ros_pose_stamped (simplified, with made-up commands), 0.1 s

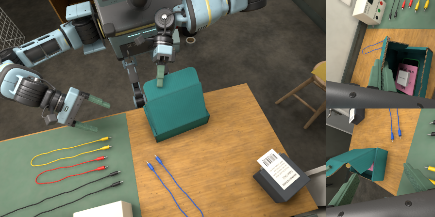R 529 -268 195, 35 70 -62, 39 -71 -59, 90. L 490 -39 224, 72 -38 -58, -64 -3 -77, 2. Base. Camera 892 -125 763, -49 11 -87, 32 94 -7
right_pose: {position: {x: 0.5287, y: -0.2682, z: 0.1946}, orientation: {x: -0.893, y: -0.119, z: -0.241, w: 0.361}}
right_gripper: {position: 0.0902}
left_pose: {position: {x: 0.4896, y: -0.0387, z: 0.2243}, orientation: {x: -0.577, y: 0.677, z: -0.425, w: 0.169}}
left_gripper: {position: 0.0022}
base: {forward: 0.0000, left: 0.0000, turn_left: 0.000}

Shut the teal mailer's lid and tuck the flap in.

right_pose: {position: {x: 0.5631, y: -0.2530, z: 0.1640}, orientation: {x: -0.860, y: -0.159, z: -0.154, w: 0.460}}
left_pose: {position: {x: 0.4876, y: -0.0391, z: 0.2204}, orientation: {x: -0.553, y: 0.668, z: -0.453, w: 0.206}}
left_gripper: {position: 0.0005}
base: {forward: -0.0002, left: 0.0002, turn_left: 0.001}
